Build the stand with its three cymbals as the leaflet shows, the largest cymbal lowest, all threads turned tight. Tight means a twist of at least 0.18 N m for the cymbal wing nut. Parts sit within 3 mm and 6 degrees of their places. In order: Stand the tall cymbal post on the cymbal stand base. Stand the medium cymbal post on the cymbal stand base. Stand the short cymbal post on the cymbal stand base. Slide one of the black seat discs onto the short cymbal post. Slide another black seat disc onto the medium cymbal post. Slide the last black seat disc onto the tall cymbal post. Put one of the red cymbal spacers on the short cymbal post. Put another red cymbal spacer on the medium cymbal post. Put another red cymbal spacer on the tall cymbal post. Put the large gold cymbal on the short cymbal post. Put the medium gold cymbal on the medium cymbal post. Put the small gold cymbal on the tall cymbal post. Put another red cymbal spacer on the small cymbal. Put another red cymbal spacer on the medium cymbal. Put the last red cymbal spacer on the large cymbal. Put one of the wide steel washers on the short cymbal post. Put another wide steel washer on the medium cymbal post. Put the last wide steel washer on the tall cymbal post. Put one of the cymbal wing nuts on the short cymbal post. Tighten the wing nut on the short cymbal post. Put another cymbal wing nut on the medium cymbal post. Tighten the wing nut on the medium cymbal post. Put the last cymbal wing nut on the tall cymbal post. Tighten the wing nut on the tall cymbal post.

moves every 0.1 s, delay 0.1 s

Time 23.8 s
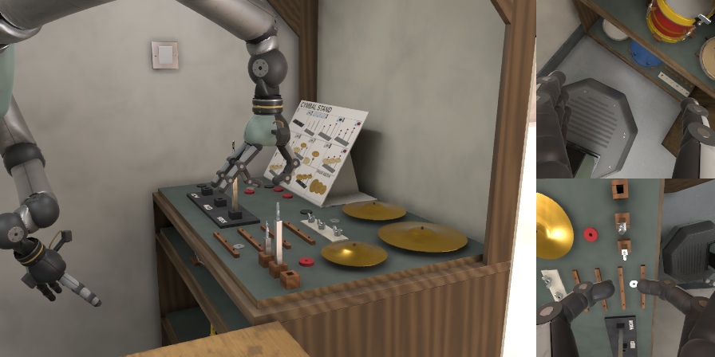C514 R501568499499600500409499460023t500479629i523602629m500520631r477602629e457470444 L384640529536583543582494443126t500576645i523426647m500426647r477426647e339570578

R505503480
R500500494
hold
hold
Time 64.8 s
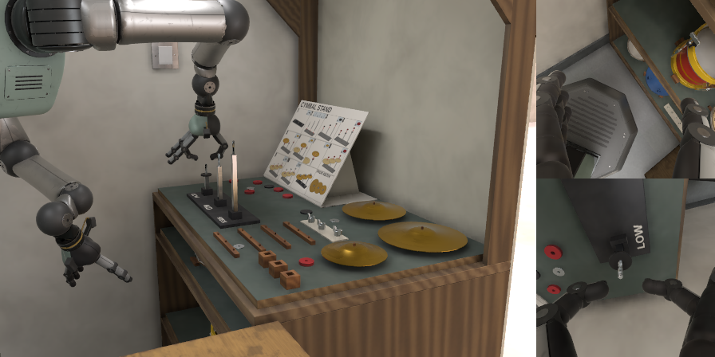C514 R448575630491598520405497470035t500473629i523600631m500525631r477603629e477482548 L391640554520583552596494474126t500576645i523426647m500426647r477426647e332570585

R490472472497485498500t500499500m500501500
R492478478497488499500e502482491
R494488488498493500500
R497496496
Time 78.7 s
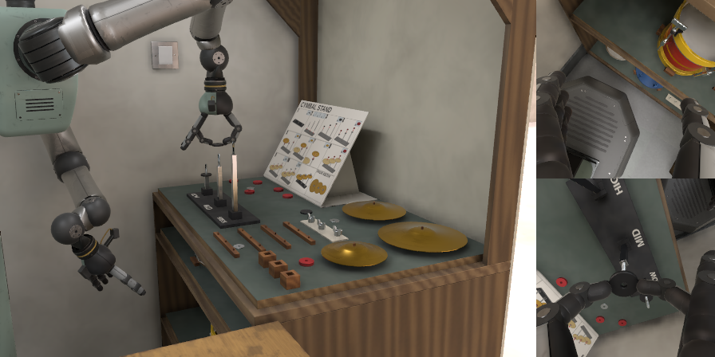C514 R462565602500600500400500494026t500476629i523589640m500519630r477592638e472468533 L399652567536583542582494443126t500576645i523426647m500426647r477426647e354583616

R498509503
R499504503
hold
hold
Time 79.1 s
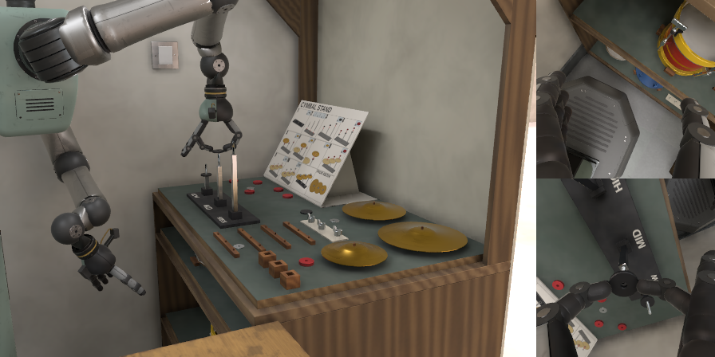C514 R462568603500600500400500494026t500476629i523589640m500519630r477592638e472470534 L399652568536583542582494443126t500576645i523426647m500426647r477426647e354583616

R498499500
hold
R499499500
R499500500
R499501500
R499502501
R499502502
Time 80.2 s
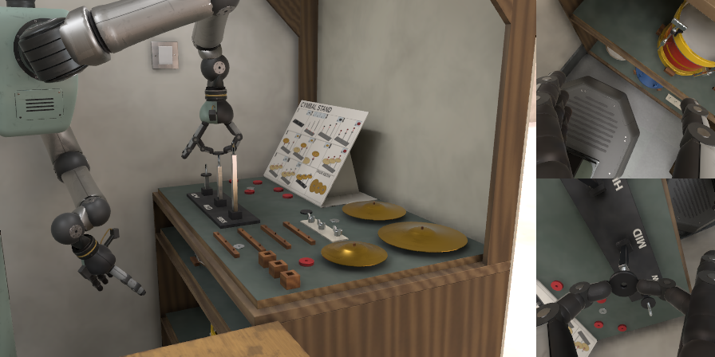C514 R463569603500600500400500494026t500476629i523589640m500519630r477592638e472470535 L399652567536583542582494443126t500576645i523426647m500426647r477426647e354583616

R498503499
R498507499
R499511499
R499513500
R498514500e501506505
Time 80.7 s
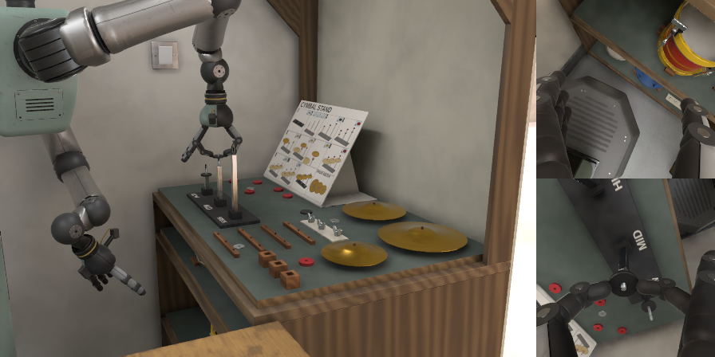C514 R463573603500600500400500494026t500476629i523589640m500519630r477592638e473473535 L399652567536583542582494443126t500576645i523426647m500426647r477426647e354583616

R499513500i500502499m500496499
R499507500t500501500i500501500m500499500
Rt500499500m500501500
hold
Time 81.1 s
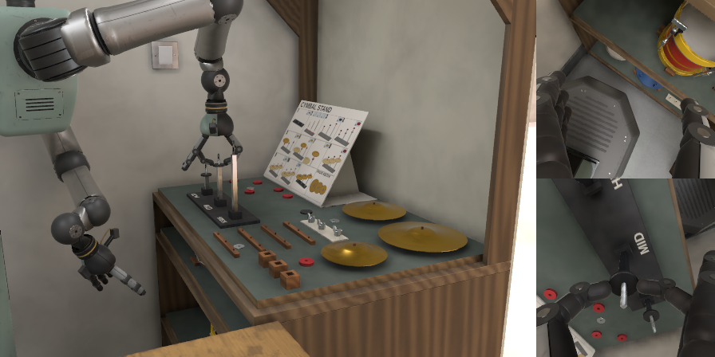C514 R463577603500600500400500494026t500476629i523590640m500519631r477592638e474475536 L399652568536583542582494443126t500576645i523426647m500426647r477426647e354583616

Rt500498500m500502500
Rt500498500
Rt500496500i500507495m500506500r500505496
Rt500497500i500506496m500505500r500506496
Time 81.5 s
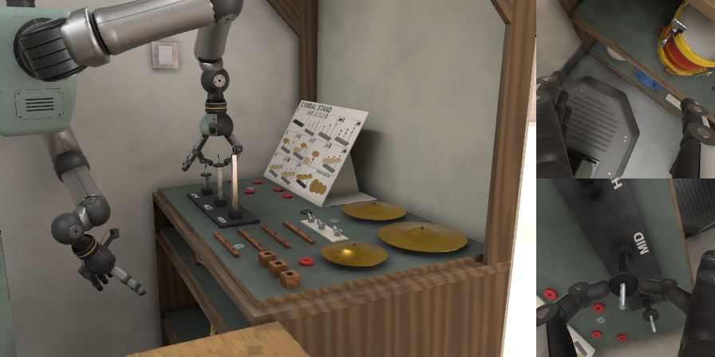C514 R463577603500600500400500494031t500474629i523590640m500522631r477592638e474475536 L399652567536583542582494443126t500576645i523426647m500426647r477426647e354583616

Rt500499500i500510492r500508494
Ri500508493r500507494
Rr500505495
Ri500505496r500504496
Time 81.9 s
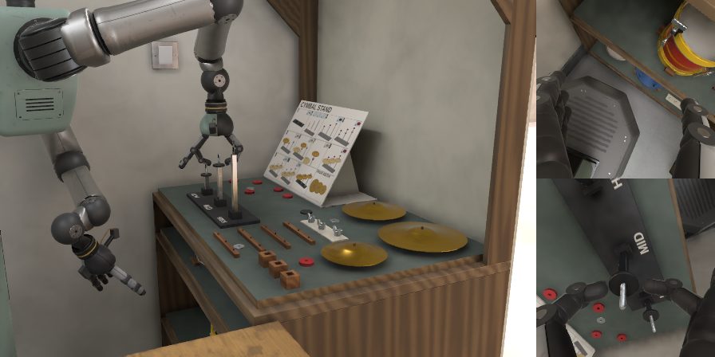C514 R463577603500600500400500494035t500472629i523599632m500526631r477598633e474475536 L399652567536583542582494443126t500576645i523426647m500426647r477426647e354583616

hold
Rr500504496
hold
R499497500
R499486501r500507494
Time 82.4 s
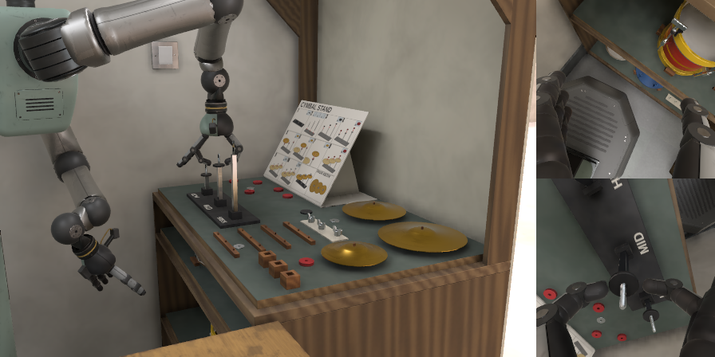C514 R463577603500600500400500494035t500472629i523602630m500526631r477598633e474474536 L399652567536583542582494443126t500576645i523426647m500426647r477426647e354583616

R499474501
R504468499r500504496
R511468497499501500500t500499500m500501500r500501499
R527476495499502500500
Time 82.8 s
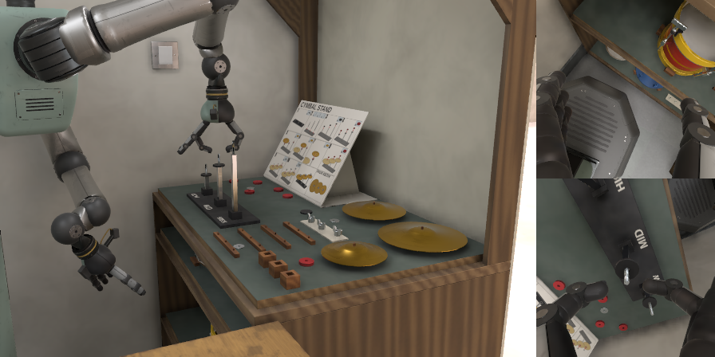C514 R465565602500600500400500494036t500472629i523602630m500526631r477601631e472468533 L399652567536583542582494443126t500576645i523426647m500426647r477426647e354583616

R541486494500503500500m500502500r500503497
R549494492500503500500t500498500r500503498e500498494
R550500491500503500500
R546510491500503499500t500498500m500501500r500501499
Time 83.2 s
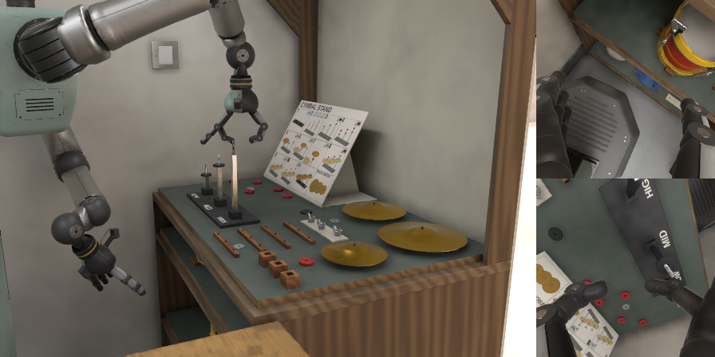C514 R485562599500600500400500499039t500471629i523602630m500528631r477602630e472467530 L399652567536583542582494443126t500576645i523426647m500426647r477426647e354583616

R543520492500504499500
R540528493499504499500m500501500
R537534493499503499500
R533536494500503499500t500499500m500501500
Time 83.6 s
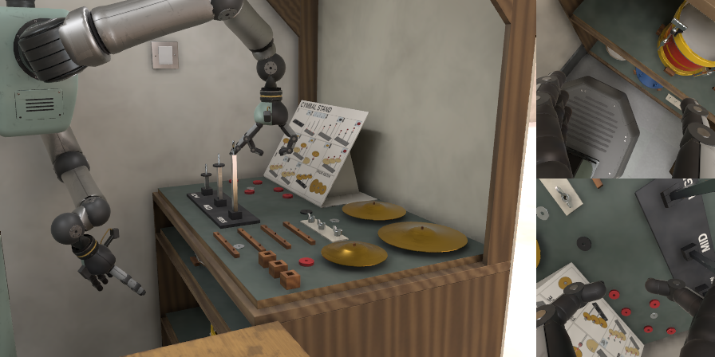C514 R504573596500600499400500504041t500470629i523602630m500528631r477603629e475476533 L399652567536583542582494443126t500576645i523426647m500426647r477426647e354583616

R531537495501503499500m500501500
R530539494500503499500e504535514
R528539495500503499500t500499500m500501500e502537517
R524536495500503499500e499535518
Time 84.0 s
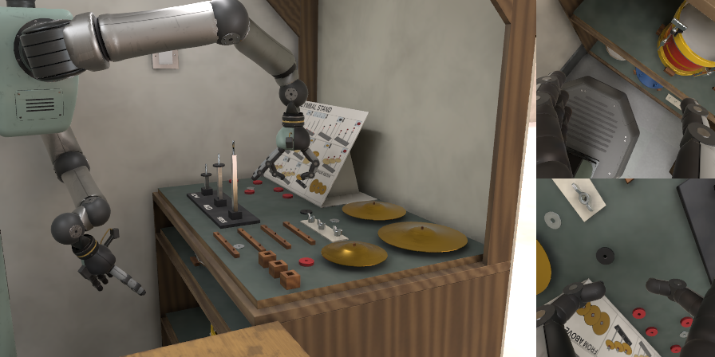C514 R518590594499600500400500509042t500469629i523602630m500529631r477603629e476490539 L399652567536583542582494443126t500576645i523426647m500426647r477426647e354583616

R518527497500502499500e498531515
R510515498e498520510
hold
hold
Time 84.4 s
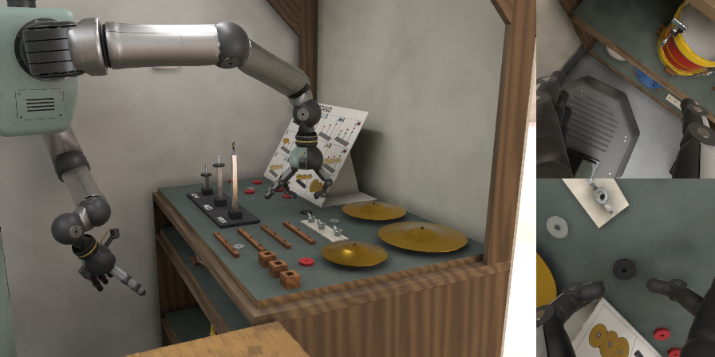C514 R523598594500600500401500510043t500469629i523602630m500530631r477603629e476498543 L399652567536583542582494443126t500576645i523426647m500426647r477426647e354583616

hold
R498508501
R499517502
R498520502
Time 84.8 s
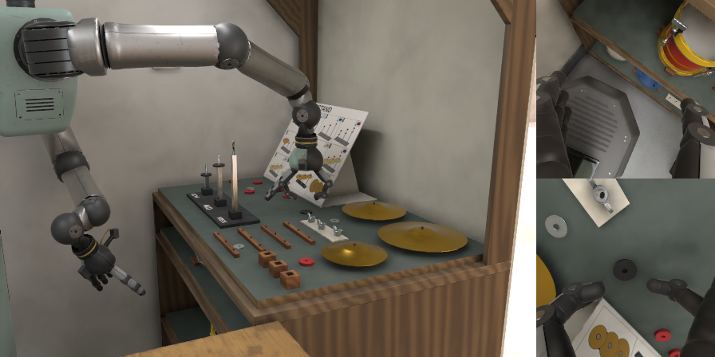C514 R523602594500600500401500510043t500469629i523602630m500530631r477603629e475500544 L399652567536583542582494443126t500576645i523426647m500426647r477426647e354583616

R499517502
R498514501
R498510500
R498505500
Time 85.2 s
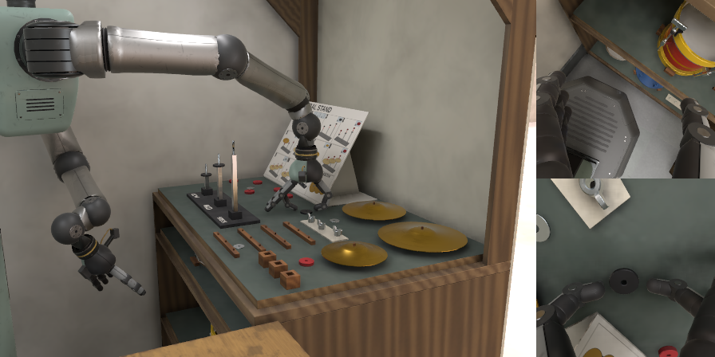C514 R523608595500600500401500510043t500469629i523602630m500530631r477603629e474505546 L399652568536583542582494443126t500576645i523426647m500426647r477426647e354583616

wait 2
R499499500t500503500m500498500
Rt500506500m500495500
hold
Rm500495500
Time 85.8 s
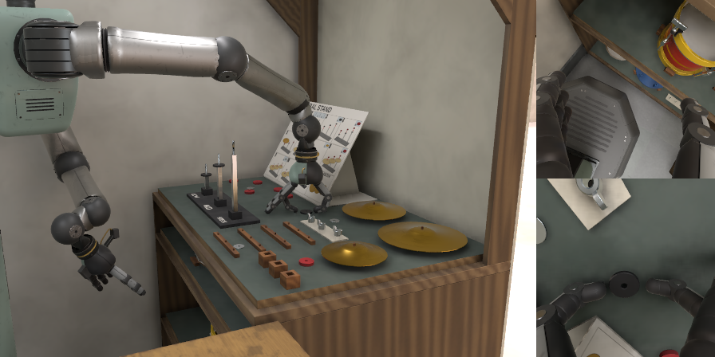C514 R523609595500600500401500510037t500472629i523602630m500527630r477603629e474505546 L399652567536583542582494443126t500576645i523426647m500426647r477426647e354583616

Rt500503500m500495500
Rm500495500
Rt500502500m500495500
Rt500499500m500499500
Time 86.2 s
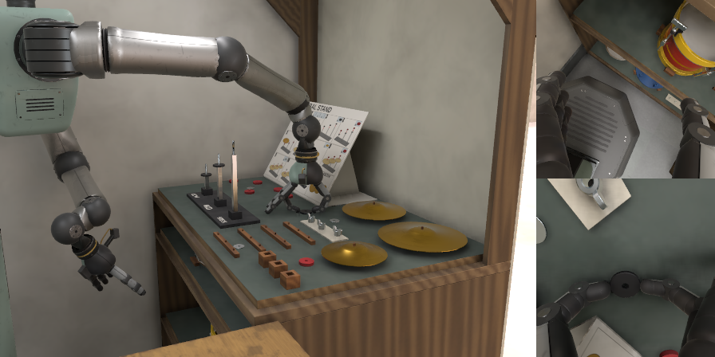C514 R523609595500600500401500510029t500475629i523602630m500522630r477603629e474505546 L399652567536583542582494443126t500576645i523426647m500426647r477426647e354583616

Rt500501499i500498502m500496498r500497503
Ri500494505r500494505
Rt500503499i500493506m500494498r500494505
R498499500t500503499i500493506m500495499r500494505
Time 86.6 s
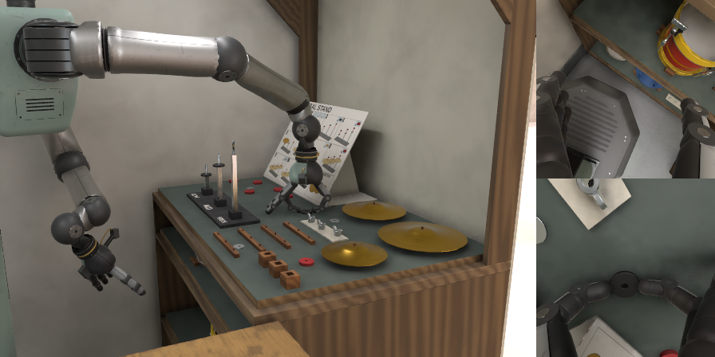C514 R523609595500600500401500510028t500475629i523599632m500521630r477600632e474505546 L399652567536583542582494443126t500576645i523426647m500426647r477426647e354583616

Rt500504499i500494505r500494505
Ri500494504r500494505
Rr500494505
R499500500i500495504m500495498
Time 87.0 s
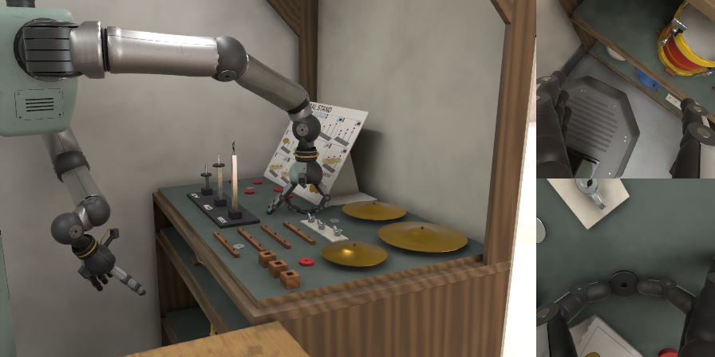C514 R523609595499600500401499510027t500475629i523595635m500520630r477597634e474505547 L399652567536583542582494443126t500576645i523426647m500426647r477426647e354583616

R500495500
R501488500
R499479500
R495471501
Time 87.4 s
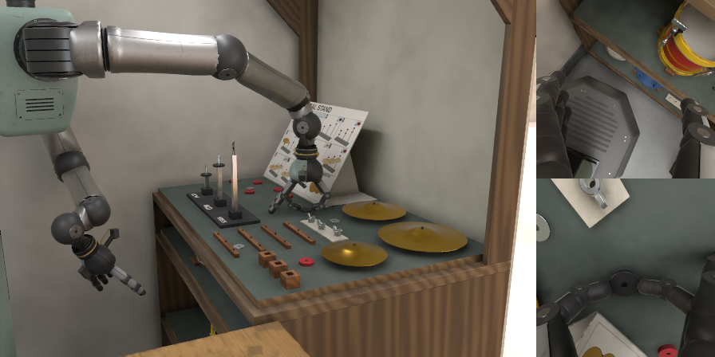C514 R523606595500600500401500510027t500475629i523592638m500520630r477592638e475502545 L399652568536583542582494443126t500576645i523426647m500426647r477426647e354583616

R487464505
R478462510
R471461513
R467461514
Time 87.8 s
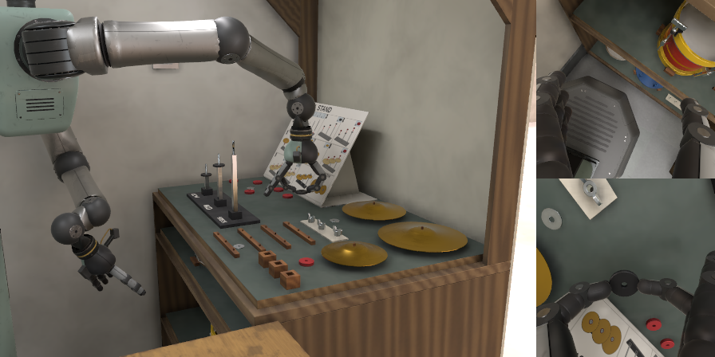C514 R517591597501600500401501510027t500475629i523591638m500520630r477592638e476491540 L399652567536583542582494443126t500576645i523426647m500426647r477426647e354583616

R465460513e498474493
R466461510e496472495
R465461507e494469494
R465460503e493469492
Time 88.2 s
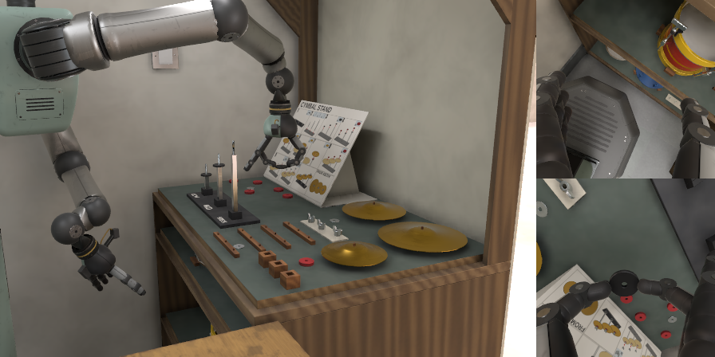C514 R503574602501600500401501510027t500475629i523591638m500520630r477592638e475479536 L399652567536583542582494443126t500576645i523426647m500426647r477426647e354583616

R465460495500501501500e492466486
R466463486e492467479
R469466476500500501500e491468472
R471469469e492474465
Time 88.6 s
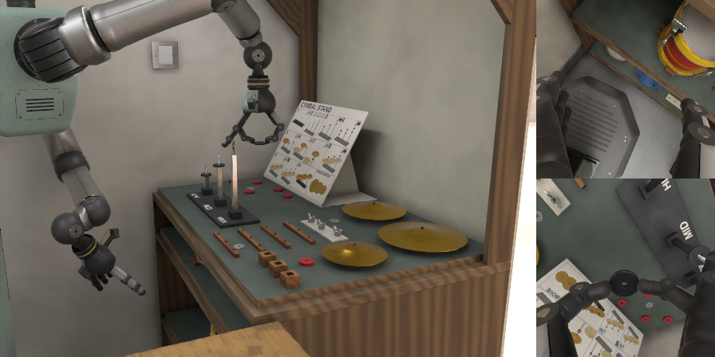C514 R488558598501600500401501511027t500475629i523591638m500520630r477592638e471464526 L399652568536583542582494443126t500576645i523426647m500426647r477426647e354583616

R474472464e493482461
R477476463e491483461
R481480465e488483465
R484484472e490488472
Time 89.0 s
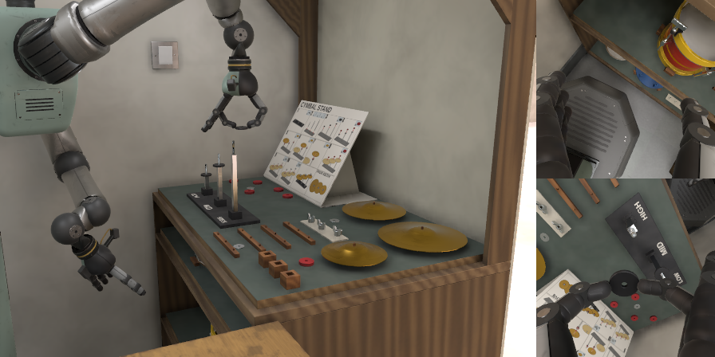C514 R478547582501600500401501511027t500475629i523591638m500520630r477592638e467456509 L399652567536583542582494443126t500576645i523426647m500426647r477426647e354583616

R491491484e495496485
Re499499496
R499500501
hold
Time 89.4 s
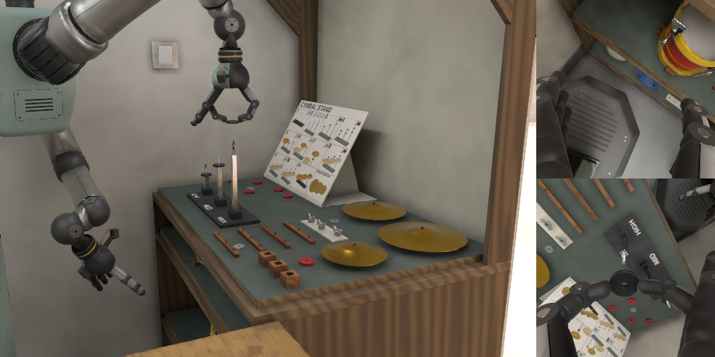C514 R476544576500600500401500511027t500475629i523591638m500520630r477592638e466455505 L399652567536583542582494443126t500576645i523426647m500426647r477426647e354583616

hold
hold
R497506496
R496514492
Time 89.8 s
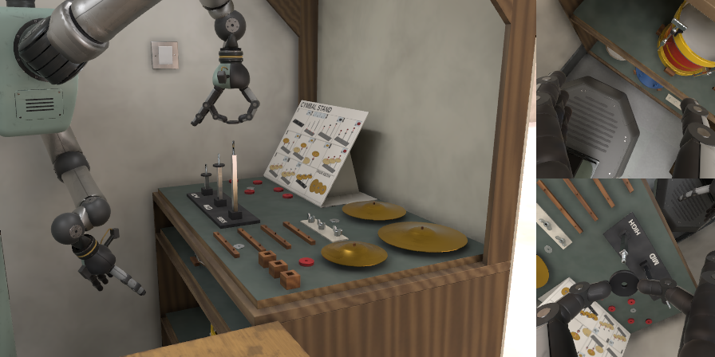C514 R476544576500600500401500511027t500475629i523591638m500520630r477592638e466455504 L399652567536583542582494443126t500576645i523426647m500426647r477426647e354583616

R497518492
R498516496
R498513500
R499509503
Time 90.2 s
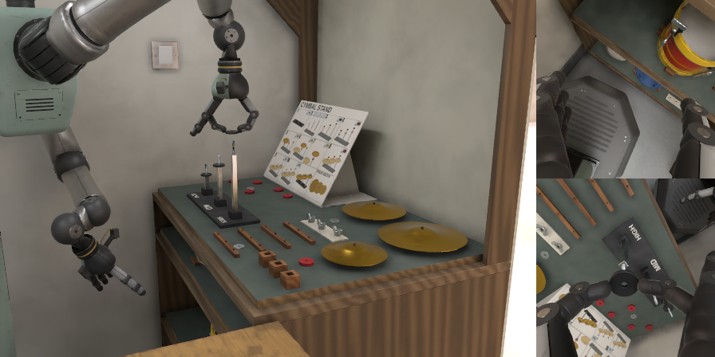C514 R475552573500600500401500511027t500475629i523591638m500520630r477592638e468459503 L399652567536583542582494443126t500576645i523426647m500426647r477426647e354583616

R499504503
hold
hold
R499499499
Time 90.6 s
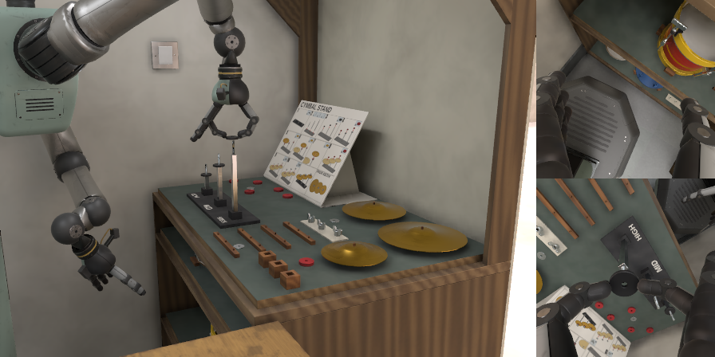C514 R475554574500600500401500511027t500475629i523591638m500520630r477592638e469459504 L399652568536583542582494443126t500576645i523426647m500426647r477426647e354583616

R500499499
hold
hold
hold
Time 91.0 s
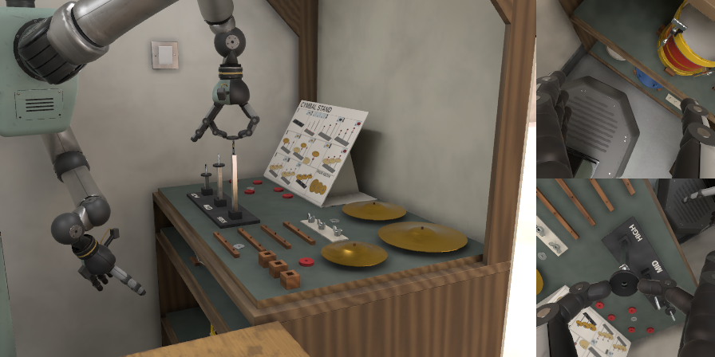C514 R476553574500600500401500511027t500475629i523591638m500520630r477592638e469460504 L399652567536583542582494443126t500576645i523426647m500426647r477426647e354583616

hold
R498500501
R498501501
R499502502
R499502502
hold
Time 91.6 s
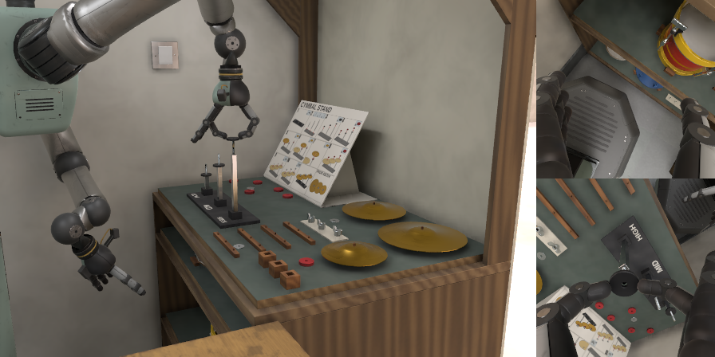C514 R476555574500600500401500511027t500475629i523591638m500520630r477592638e469460504 L399652567536583542582494443126t500576645i523426647m500426647r477426647e354583616

R498500501
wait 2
R499499500
R499500500
R499503499
R498507499
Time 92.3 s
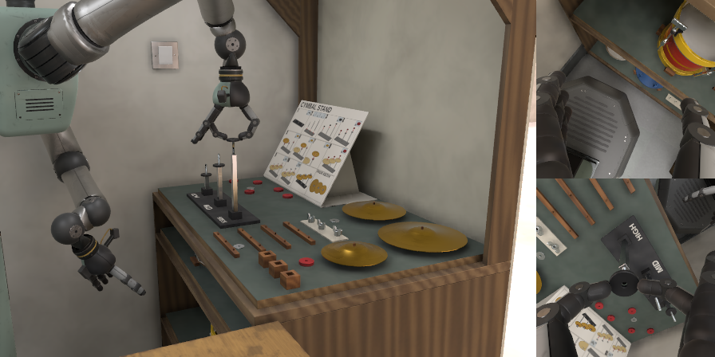C514 R476555575500600500401500511027t500475629i523591638m500520630r477592638e469461504 L399652567536583542582494443126t500576645i523426647m500426647r477426647e354583616

R498510500
R498512500
R498514500e503504503
R498513500m500496499
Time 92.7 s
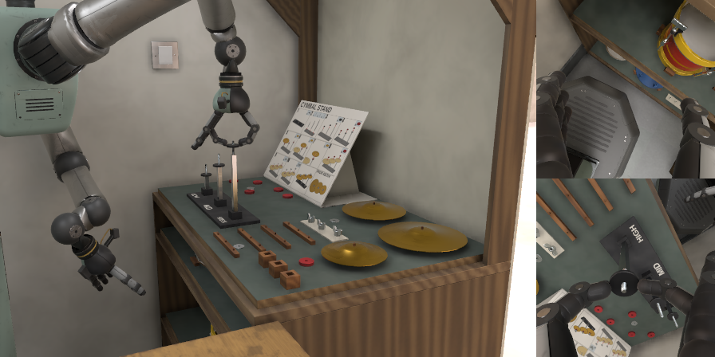C514 R476560574500600500401500511027t500475629i523591638m500520630r477592638e471463505 L399652567536583542582494443126t500576645i523426647m500426647r477426647e354583616

R499507500t500501500m500499500
Rt500499500m500501500
hold
Rt500498500m500501500
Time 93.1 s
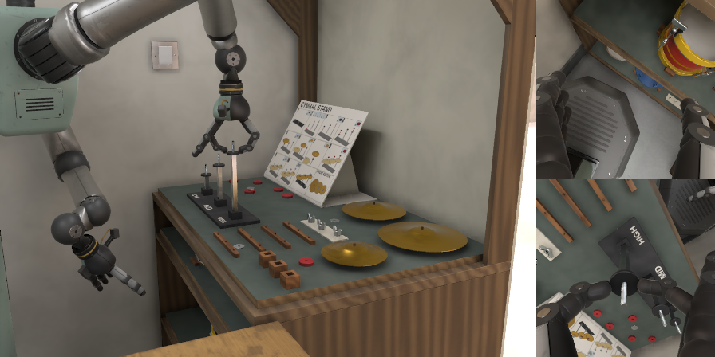C514 R476563574500600500401500511027t500475629i523591638m500520631r477592638e471463506 L399652567536583542582494443126t500576645i523426647m500426647r477426647e354583616

R498499501t500496500i500505496m500505500r500505496
Ri500508494m500506500r500507494
Rt500498500i500508494r500507494
Ri500507494m500502500r500507494
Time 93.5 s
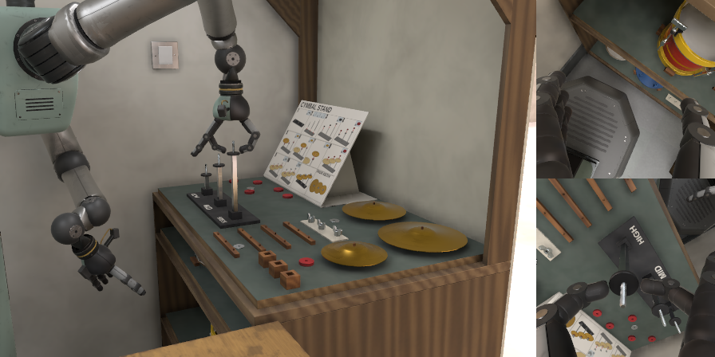C514 R476563574500600500401500511035t500472629i523595636m500525631r477596634e471464506 L399652567536583542582494443126t500576645i523426647m500426647r477426647e354583616

hold
Ri500504496
hold
Rr500501499
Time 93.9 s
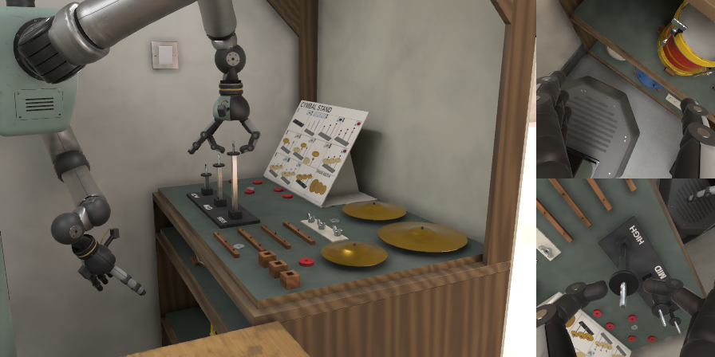C514 R476563574500600500401500511037t500472629i523601630m500526631r477602630e471464506 L399652567536583542582494443126t500576645i523426647m500426647r477426647e354583616

hold
hold
R499486500
R499473501
R499468506
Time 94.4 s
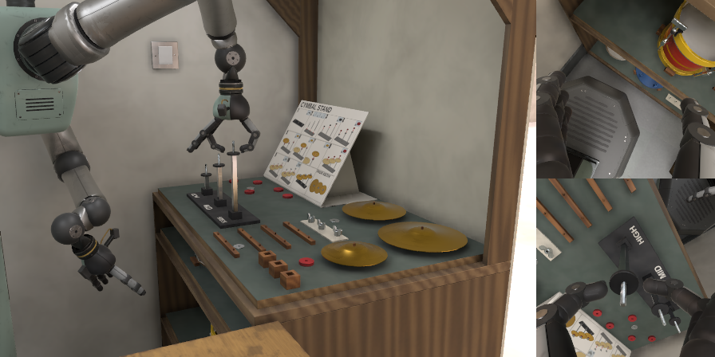C514 R476559574500600500401500511037t500472629i523602629m500526631r477602629e470461505 L399652568536583542582494443126t500576645i523426647m500426647r477426647e354583616

R500472514t500499500m500501500
R502489529500503500500
R504507542500507500500e503501543
R504519548500511500500e504507550
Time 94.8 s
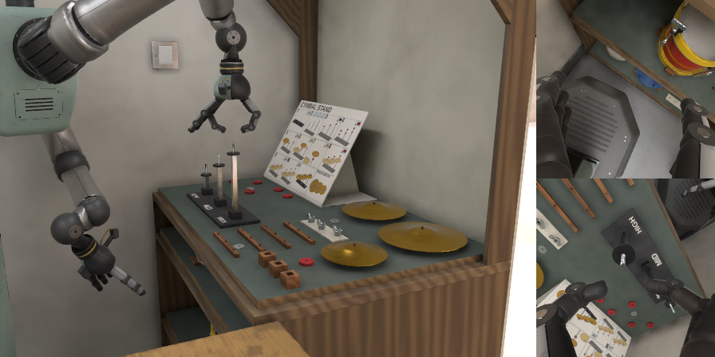C514 R476552583500600500401500514038t500471629i523602629m500527631r477603629e469458515 L399652567536583543582494443126t500576645i523426647m500426647r477426647e354583616

R504523547500513500500t500499500m500501500
R503524544500513499500
R503526542500514499500
R503528542501515499500
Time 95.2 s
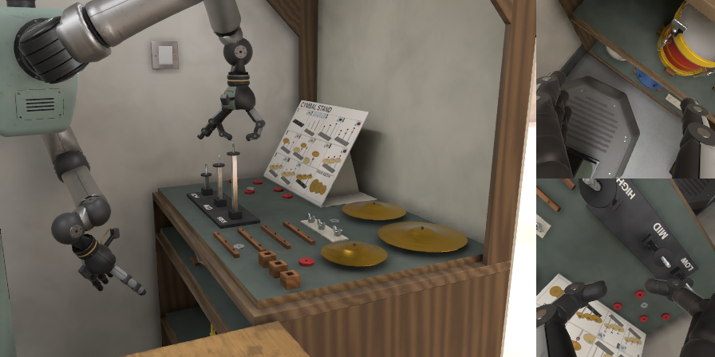C514 R478562603500600499405500532039t500471629i523602629m500528631r477603629e470465536 L399652568536583542582494443126t500576645i523426647m500426647r477426647e354583616

R503529542501514499500
R503529542501514499500
R503529541501513499500
R504531540500512499500
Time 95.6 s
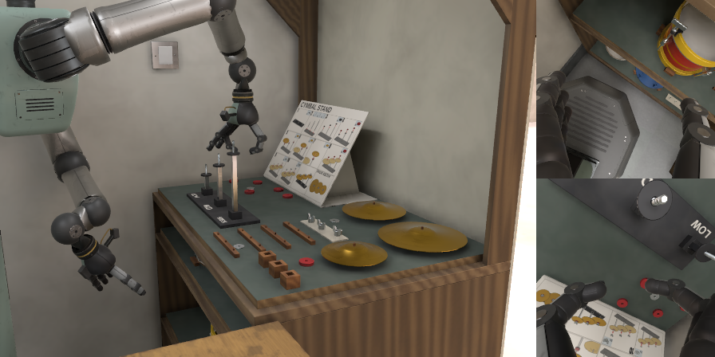C514 R480575621500600500414500552040t500471629i523602629m500528631r477603629e467477555 L399652568536583542582494443126t500576645i523426647m500426647r477426647e354583616

R504532539500510499500t500499500m500501500
R503533537501508499500
R503534534501506499500
R502530527500504499500
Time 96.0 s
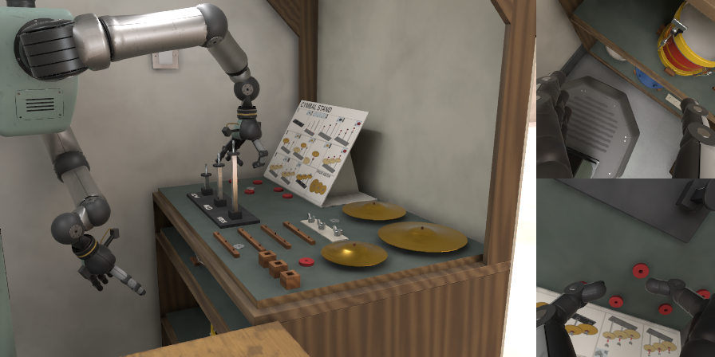C514 R481589638500600500423500564041t500470629i523602629m500529631r477603629e458493574 L399652568536583542582494443126t500576645i523426647m500426647r477426647e354583616

R502524520500502499500
R501514511
hold
hold
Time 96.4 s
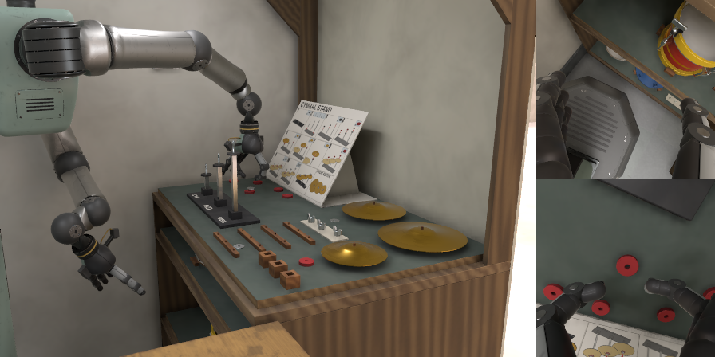C514 R482598646500600499425500566041t500470629i523602629m500529631r477603629e450501582 L399652568536583542582493443126t500576645i523426647m500426647r477426647e354583616

hold
hold
hold
hold
